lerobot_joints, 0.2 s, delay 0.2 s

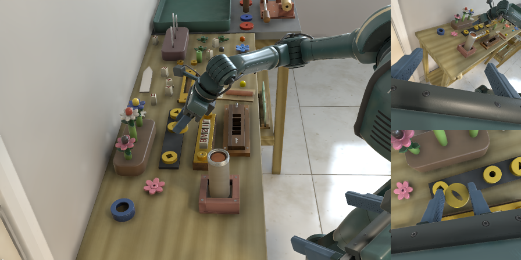R joints 54 41 -55 104 -142 84 52, 569 -206 101, 57 -3 -82, -4 -100 1, 42. L joints -17 49 77 140 -58 89 -10, 265 314 335, 65 -64 -41, -70 -72 2, 110. Torso joints 379. Base. Camera 377 740 839, 12 -77 -62, -99 -11 -6
{"right_j1.pos": 54.4, "right_j2.pos": 40.8, "right_j3.pos": -54.8, "right_j4.pos": 104.4, "right_j5.pos": -141.9, "right_j6.pos": 83.9, "right_j7.pos": 51.8, "right_grip.pos": 38, "left_j1.pos": -17.1, "left_j2.pos": 48.6, "left_j3.pos": 77.1, "left_j4.pos": 139.8, "left_j5.pos": -58.2, "left_j6.pos": 89.3, "left_j7.pos": -9.9, "left_grip.pos": 100, "t1.pos": 379.5, "forward.pos": 0.0, "left.pos": 0.0, "turn_left.pos": 0.0}

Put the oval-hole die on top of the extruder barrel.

{"right_j1.pos": 56.4, "right_j2.pos": 42.8, "right_j3.pos": -53.5, "right_j4.pos": 109.5, "right_j5.pos": -131.9, "right_j6.pos": 81.4, "right_j7.pos": 39.0, "right_grip.pos": 36, "left_j1.pos": -17.1, "left_j2.pos": 48.6, "left_j3.pos": 77.1, "left_j4.pos": 139.8, "left_j5.pos": -58.3, "left_j6.pos": 89.3, "left_j7.pos": -9.9, "left_grip.pos": 100, "t1.pos": 379.5, "forward.pos": -0.1, "left.pos": -0.1, "turn_left.pos": 0.0}
